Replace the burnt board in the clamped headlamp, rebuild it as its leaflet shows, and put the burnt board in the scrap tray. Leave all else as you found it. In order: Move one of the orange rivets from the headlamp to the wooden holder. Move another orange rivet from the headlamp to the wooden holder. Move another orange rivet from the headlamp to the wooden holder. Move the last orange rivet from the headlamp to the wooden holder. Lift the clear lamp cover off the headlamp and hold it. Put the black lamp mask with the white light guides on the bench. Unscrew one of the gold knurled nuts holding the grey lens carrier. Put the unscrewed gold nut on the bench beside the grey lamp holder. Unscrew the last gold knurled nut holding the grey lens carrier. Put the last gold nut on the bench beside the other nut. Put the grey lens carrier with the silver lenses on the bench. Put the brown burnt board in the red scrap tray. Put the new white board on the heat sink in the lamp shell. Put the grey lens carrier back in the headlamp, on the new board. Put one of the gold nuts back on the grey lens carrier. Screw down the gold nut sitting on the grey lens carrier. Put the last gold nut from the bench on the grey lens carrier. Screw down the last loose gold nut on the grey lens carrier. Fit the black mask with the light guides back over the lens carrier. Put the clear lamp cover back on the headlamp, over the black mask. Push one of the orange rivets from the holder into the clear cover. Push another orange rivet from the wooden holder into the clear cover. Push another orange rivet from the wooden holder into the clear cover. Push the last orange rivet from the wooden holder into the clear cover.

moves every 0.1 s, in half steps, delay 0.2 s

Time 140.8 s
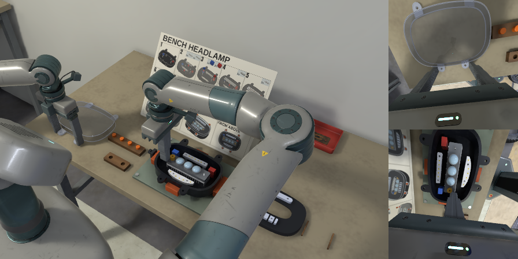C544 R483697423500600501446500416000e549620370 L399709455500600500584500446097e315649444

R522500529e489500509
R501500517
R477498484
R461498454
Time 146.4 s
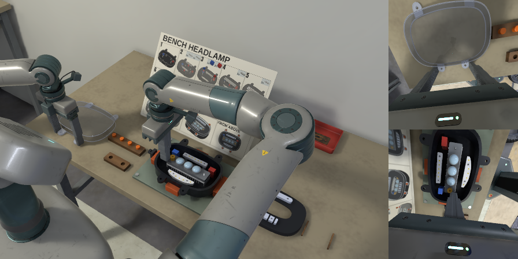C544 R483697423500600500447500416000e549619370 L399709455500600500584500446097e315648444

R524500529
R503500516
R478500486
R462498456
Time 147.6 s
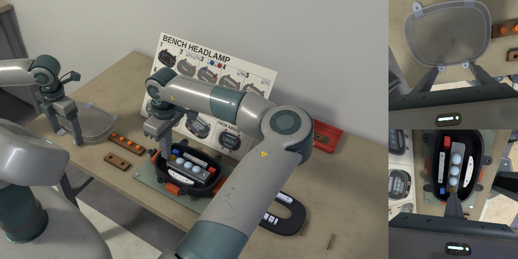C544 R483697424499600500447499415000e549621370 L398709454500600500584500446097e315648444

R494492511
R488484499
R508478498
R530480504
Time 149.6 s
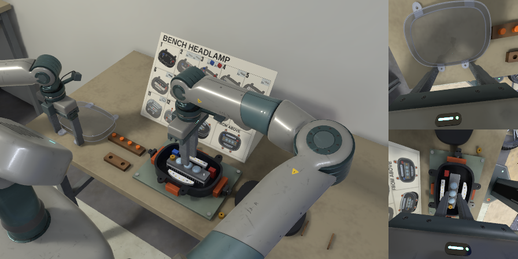C544 R502690412500600501446501416026e562616356 L399709455500600500584500446097e315649444

R577518379
R574520383497502499500
R566536395
R554550416
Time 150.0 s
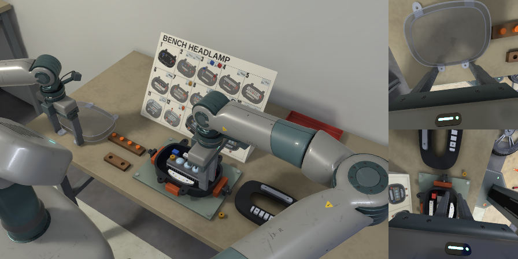C544 R515693393500600501446501416026e575618337 L399709455500600500584499446097e315649444

R534552445e529534447
R517544470
R506528489500500500500
hold
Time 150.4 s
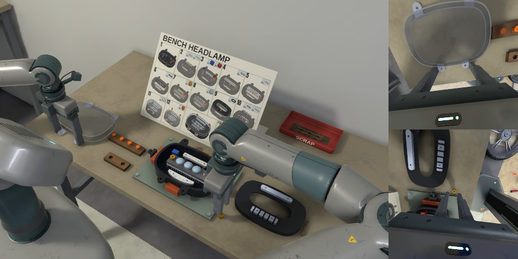C544 R523699381500600500446500416026e583624321 L399709455500600500584500446097e315649444

R501506497
hold
hold
hold
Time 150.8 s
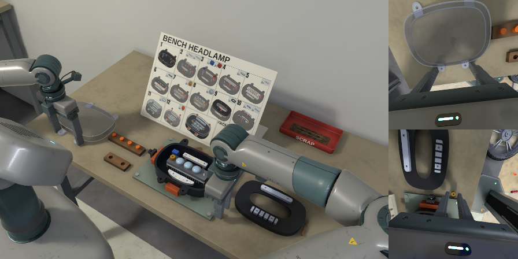C544 R523703380500600500446500416026e583626321 L399709455500600500584500446097e315649444

R499510498
R500520496
R500530496
R500530496
R499520498
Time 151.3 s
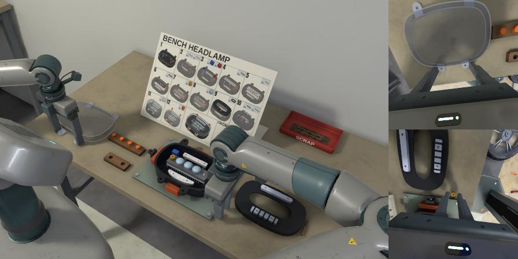C544 R523704380500600500446500416026e584627321 L399709455500600500584500446097e315649444

R499510498
hold
hold
hold
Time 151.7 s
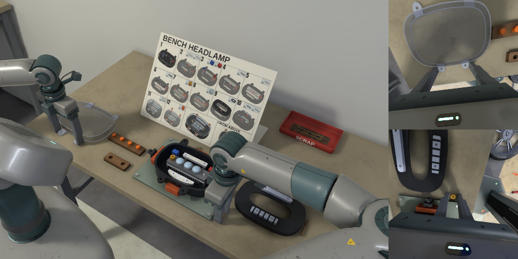C544 R523709380500600500446500416026e584630322 L399709455500600500584500446097e315649444

R501498497500500500474
hold
hold
hold
hold
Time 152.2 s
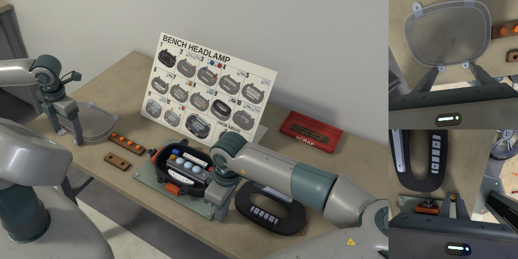C544 R523709380500600500446500416014e584630322 L399709455500600500584500446097e315649444

hold
R499488498
R499474498
R497450503
R494432511e486456504
R484422536
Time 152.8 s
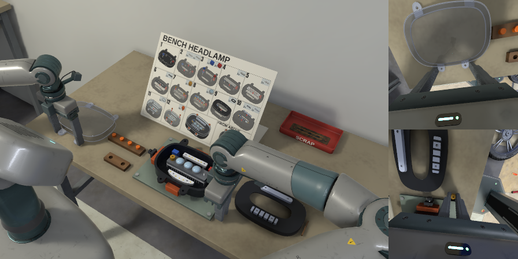C544 R523707380500600500446500416014e584629321 L399709455500600500584500446097e315649444

R472424563
R463430587
R459438598
R457446603
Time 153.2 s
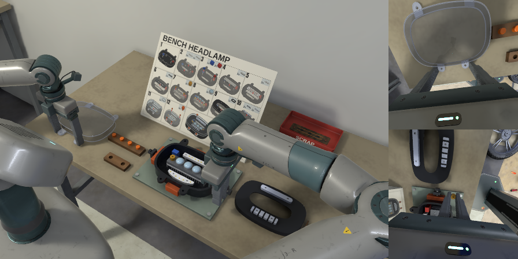C544 R521696385500600500446500416014e581622325 L399709455500600500584500446097e315649444

R457460599e446476589
R466498575e460496571
R480536547503498501500e479518549
R492554521
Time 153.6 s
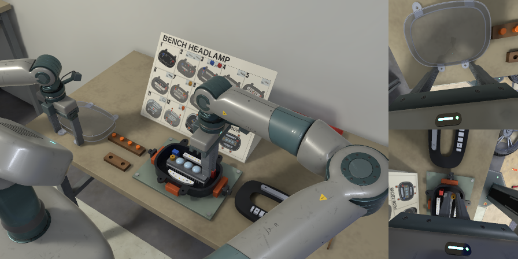C544 R514687402500600499446500416014e572617340 L399709455500600500584500446097e315649444

R498548505
R500528500
R498512496500500500500
R499502498
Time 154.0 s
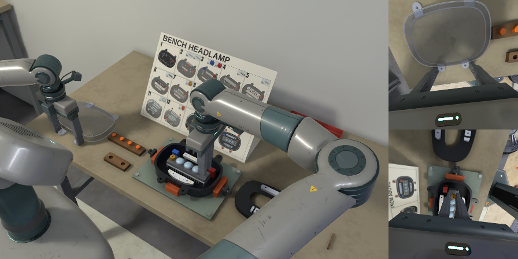C544 R512694408500600500446500416014e570619346 L399709455500600500584500446097e315649444

hold
hold
hold
R501500497
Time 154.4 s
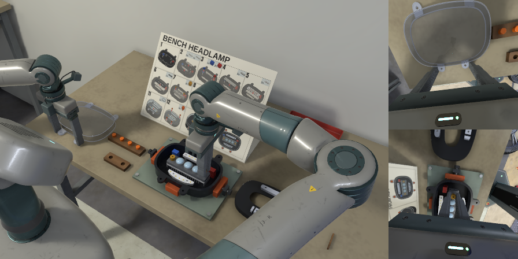C544 R511695408500600500446500416014e570620347 L399709455500600500584500446097e315649444

R500504496
R500512496
R500516496
R501514497
hold
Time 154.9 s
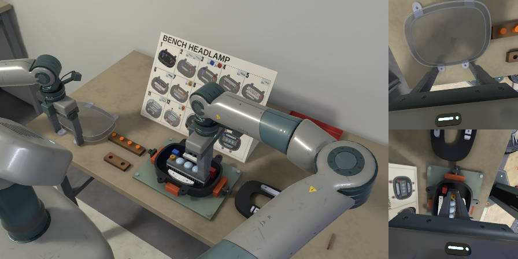C544 R511696408500600500446500416014e570621347 L399709455500600500584500446097e315649444

hold
hold
R499496498500514500500
R499492498500526500500
R499490498500524500500
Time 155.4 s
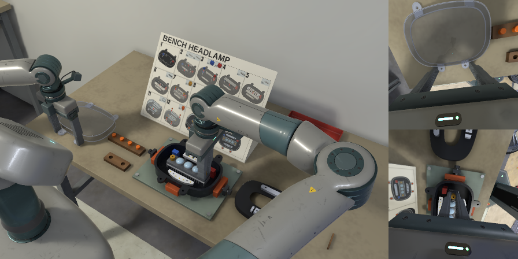C544 R512698408500600500446500416014e570622347 L399709455500600500584500446097e315649444

hold
hold
R499490498502502499500
hold
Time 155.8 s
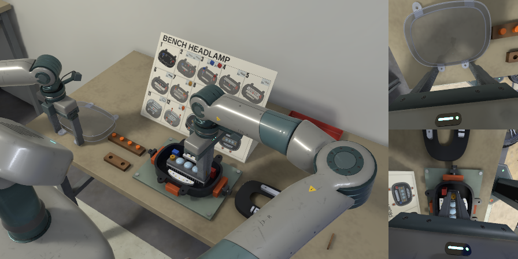C544 R512698408500600500437500422014e570621347 L399709455500600500584500446097e315649444

hold
hold
R498490496500500500510
R498490496500500500509
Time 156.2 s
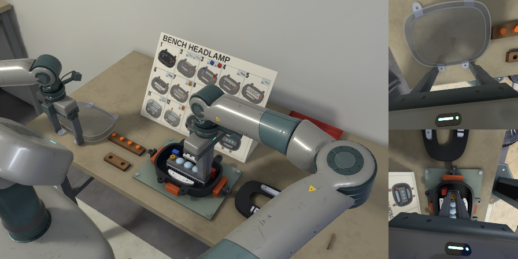C544 R512698408500600500436500423014e570621347 L399709455500600500584500446097e315649444

hold
hold
R503502497
hold
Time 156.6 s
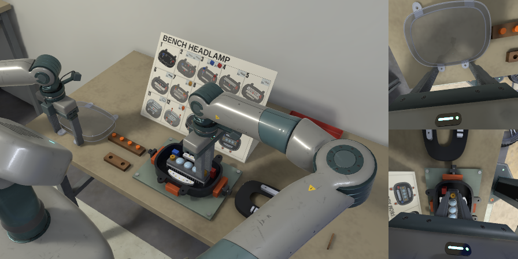C544 R511696408500600500436500423023e570620347 L399709455500600500584500446097e315649444

R508502494500492500500
R516504486500480500500
R527506481500474500500
R531502481
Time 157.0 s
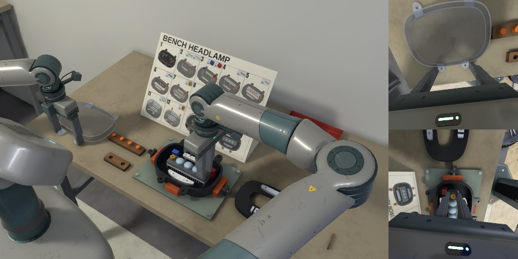C544 R512697408500600500438500422023e570621347 L399709455500600500584500446097e315649444

R526500486
R516498491
hold
hold
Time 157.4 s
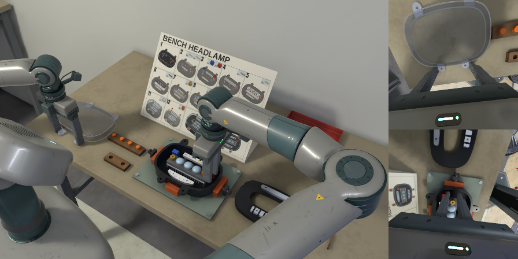C544 R516698406500600500446500416023e573623343 L399709455500600500584500446097e315649444

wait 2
R501498497500500500477
hold
R501498497
hold
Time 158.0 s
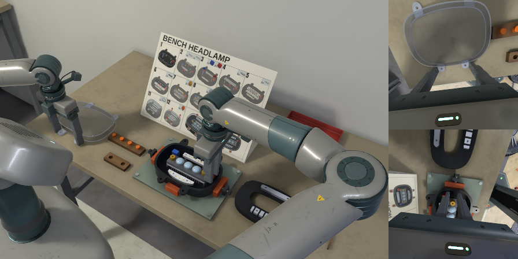C544 R517698405500600500446500416008e573623342 L399709455500600500584500446097e315649444

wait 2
R509498509
R514498520
R504498523
R491498513
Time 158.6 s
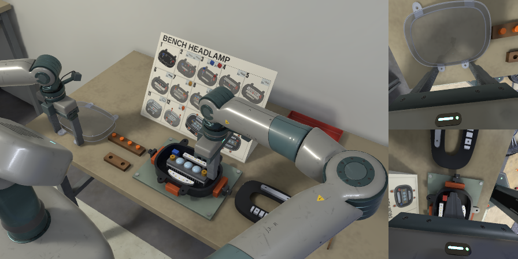C544 R518697406500600500446500416000e573623342 L399709455500600500584500446097e315649444

R480498494503500501500e493492508
R478498475
R470498463
R465498461
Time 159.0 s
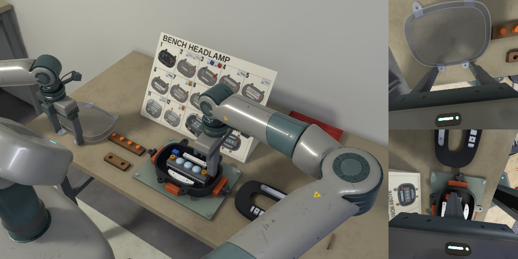C544 R517698409501600500446500416000e572623344 L399709455500600500584500446097e315649444

R478498466
R502496479
R526496513
R539498542
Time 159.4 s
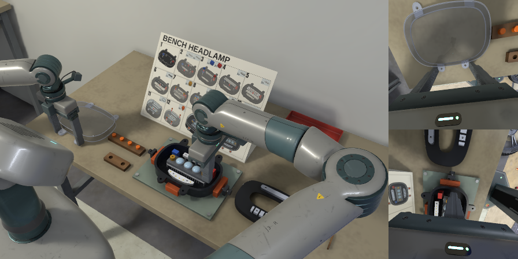C544 R513698403501600500446501416000e573621343 L399709455500600500584500446097e315649444

R525500546
R502500528
R484498499
R476498476
